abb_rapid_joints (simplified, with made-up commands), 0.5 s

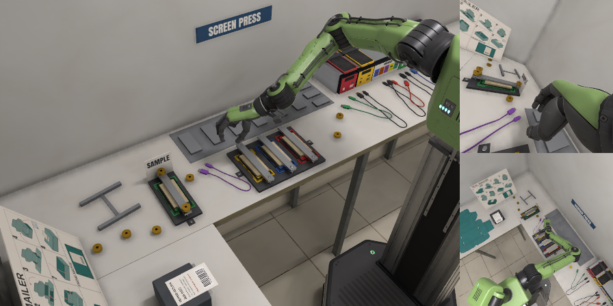R joints -29 69 105 -40 91, 436 -507 115, 30 -9 -95, 79 -54 30, 38, tips 14 21 125, 24 73 125, 6 73 125, -10 40 66. Torso joints 771. Base. Camera 1013 433 1128, -37 -61 -70, -85 53 -1
MoveAbsJ [-29.5,68.8,104.9,-40.1,90.8], v10, fine, tool0;
g_MoveTo 37.6;
Set_thumb [14.4,20.5,124.6];
Set_index [23.6,72.7,125.3];
Set_middle [6.2,73.5,124.9];
Set_ring [-10.0,40.5,66.0];
Set_torso [770.8];
Set_base [0.0,0.0,0.0];

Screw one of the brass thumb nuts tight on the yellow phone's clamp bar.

MoveAbsJ [-29.8,69.2,105.1,-40.1,91.3], v400, fine, tool0;
Set_thumb [14.5,20.4,124.5];
Set_index [23.6,72.8,125.2];
Set_ring [-10.0,40.5,66.1];
Set_base [150.1,0.1,0.0];
